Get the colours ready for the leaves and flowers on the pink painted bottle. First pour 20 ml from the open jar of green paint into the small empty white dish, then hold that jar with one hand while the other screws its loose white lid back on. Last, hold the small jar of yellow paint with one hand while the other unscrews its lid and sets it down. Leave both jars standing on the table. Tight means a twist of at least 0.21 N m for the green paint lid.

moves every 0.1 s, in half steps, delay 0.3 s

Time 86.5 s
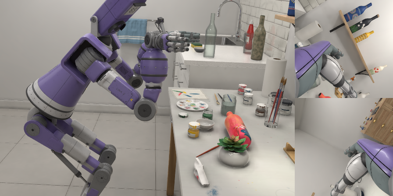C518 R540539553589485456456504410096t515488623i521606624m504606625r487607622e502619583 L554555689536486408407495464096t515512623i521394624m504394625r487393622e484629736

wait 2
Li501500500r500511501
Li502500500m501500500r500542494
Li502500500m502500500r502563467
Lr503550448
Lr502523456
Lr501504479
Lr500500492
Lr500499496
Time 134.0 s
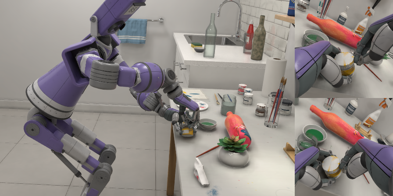C518 R546630573501600500599499486000t511543623i522547621m506556626r490540564e465569527 L546641577522547414403499475041t516479624i524422625m505424626r489456556e495632684

Rt503506498i501505502m500495498
Rt503505498i501506502m500497498r500500497
hold
R499498496t503501499i502509503m500500499
R500484483t502487502i504521505m500513502r500500501
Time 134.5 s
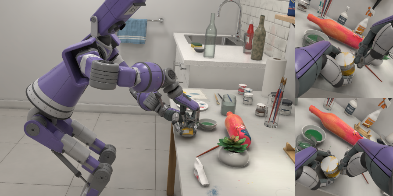C518 R547630572501600499599499486000t512542624i522546622m506552626r490540566e465569527 L546641577522546414403499475041t517479624i525422625m505425625r489456556e495632684

R503464468t502469501i504534504m501524501r500500502
R505446454t501464500i501534500m500534499r500500503 Lt501468490i497519496m500517495r500500499
R505438446m499525499 L500496500506500501500t500473492i498516497m501515496e510490497
R507438447i498511499r500500501 L498492497516500501500e528470494
R510444450t500497500e485504496 L495490496524500502500t501472492e540454487
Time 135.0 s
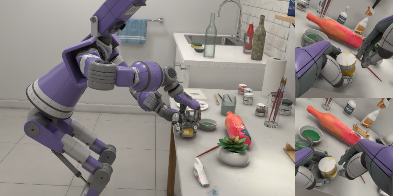C518 R547625567501600500599499486035t514522625i526573627m507570627r490540565e460569526 L546641577522547414403499475041t516480624i525423626m505425625r489456556e495632684

R507456460e492506499 L495492496527500502500t503470491i497516497m500516495e542448483
R504472472i499499499 L496494495527500502500t504466489i497518496m499518494e538446481
R503486488 L498494497527500502500t504462486i497520495m499520493e533444478
R500496497 L499494496528500504500t505460485i497521495m499521493e529444476
L499498496528500504500e527444472
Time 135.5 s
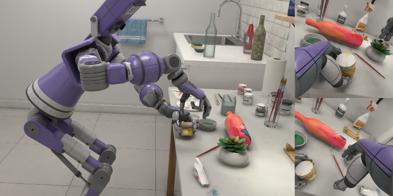C518 R548611555501600500599499486070t514504624i524590626m506589626r490540566e456570525 L545640576521561424403503475041t515480624i525423626m506425626r489456555e504621680

L499500496527500502500m500520493e518450471
L499498496527500502500
L499500496527500502500
L499504496527500502500
L500508497520500500500
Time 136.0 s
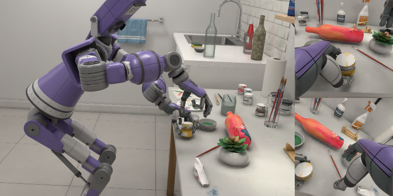C518 R549609554501600500599499486070t515505624i523589625m506589626r490540566e456569525 L545640576520578441403507476041t516480624i524423625m505426625r489456555e509607672

L500510497511502502500
L499510498
L500506500502500499500
hold
hold
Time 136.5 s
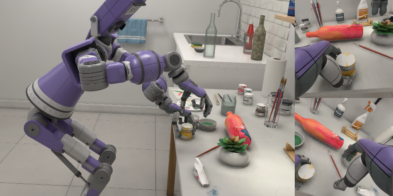C518 R549610554501600499599499486070t515505624i523589625m506589626r490540566e456569525 L545642575518588456403509478041t516480624i524423625m505426625r489456555e508605667

hold
hold
Lt502467490i499517497m500516495
Lt500487497i499507499m500506498
Lt500501500i500499500m500499500
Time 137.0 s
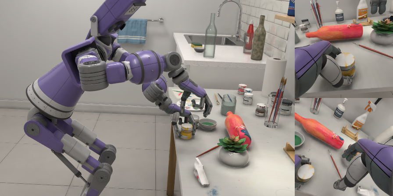C518 R549610554501600499599499486070t515505624i523589625m506589626r490540566e456569525 L545642575519588456403510478041t516480624i524423625m505426625r489456555e508605667

Lt500501500m500499500
Lt500501500i500498500m500498500
Lt500501500i500498500m500498500
Lt500505500i499495500m500495500r500501501
Lt499512500i499491500m501491500r500501505
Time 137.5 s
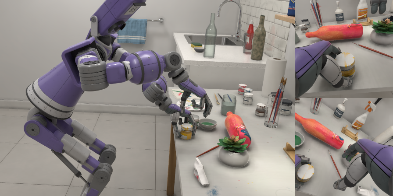C518 R549610554501600500599499486070t515505624i523589625m506589626r490540566e456569525 L545643575519588456403510478045t517483624i524421625m505424625r489456555e508605667

Lt498519500i500486500m501486500r500501505
Lt498520499r500501505
Lt497516499i500495500r500501505
Lt499505500i500501500r500501505
L500498500t500496501r501501504
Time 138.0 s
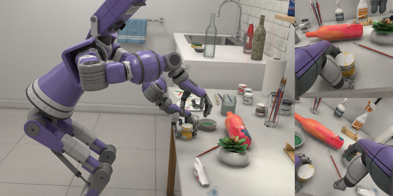C518 R549610554501600499599499486070t515505624i523589625m506589626r490540566e456569525 L545643575519588456403510478071t517495625i524408626m506411626r489458560e508605667

L496482508t501493501
L493462518e516482518
L491438524498500501500t500497500e526460525
L490418530497500502500e534442532
L496416548486500505500e536448558
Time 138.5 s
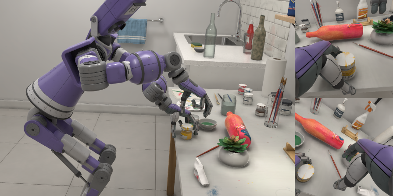C518 R549610554501600500599499486070t515505624i523589625m506589626r490540566e456569525 L544640577519588456403510478078t515501625i524407626m506408625r490459566e509603668

R501500502 L504422565474500512500e532474589
R505502524500506500500 L511438574465500516500e519506606
R509506546500514500500 L513454578459500516500e507526612
R513508568500522500500 L515462579458498517500e495532616
R517510582501528502500 L516464578458500517500e484532612
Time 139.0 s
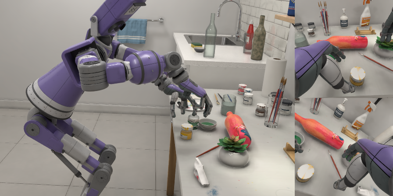C518 R549610554501600500599499485070t514505624i523589625m506589626r490540566e457569525 L543620589514582444403501477076t515499625i524407626m506408625r490459566e517595687

R517512592501530502500 L520466583458500517500e474534615
R517514595500532500500 L522472589456500518500e463536613
R515516594500534500500 L524480595458500517500e451534615
R514516592500534500500 L527488600459500516500e442526609
R513516590500532500500 L531494602461500514500e435518604
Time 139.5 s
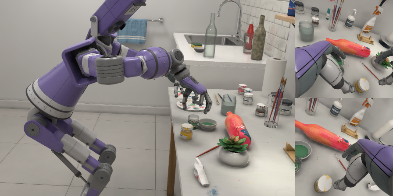C518 R553612575500600500593500463070t515505624i523589625m506589626r490540566e477563533 L548609610503555417405477481076t515499625i524407626m506408625r490459566e512604718

R512520586500530500500 L534500602462500516500e434508595
R509528561500524500500 L534504602464500515500e435500584
R504534532500514500500 L531502597465500514500e442494569
R501526512 L526502581471498512500e453492551
L523500563476498508500e465492534
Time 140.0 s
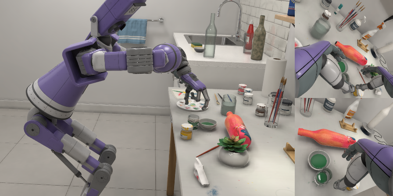C518 R557617599500600500578500437070t515505624i523589625m506589626r490540566e499559552 L556605636497521402410457493076t515499625i524407626m506408625r490459566e496608745

L512500536
R500500500 L503500510496500501500
L500500500498500501500
hold
hold
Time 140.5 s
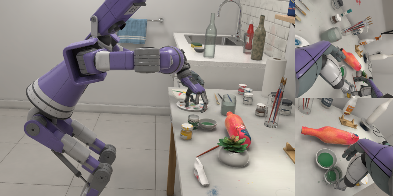C518 R557622602500600500575500434070t515505624i523589625m506589626r490540566e501561554 L561605653498501400413450502076t515499625i524407626m506408625r490459566e488606753

hold
hold
L500500497
L499500496
hold
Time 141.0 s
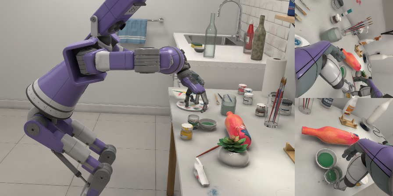C518 R557622602500600500575500434070t515505624i523589625m506589626r490540566e501561554 L561605653498500400413450502076t515499625i524407626m506408625r490459566e488606753

hold
hold
R500522500
R498544501
R500550500 L500502500
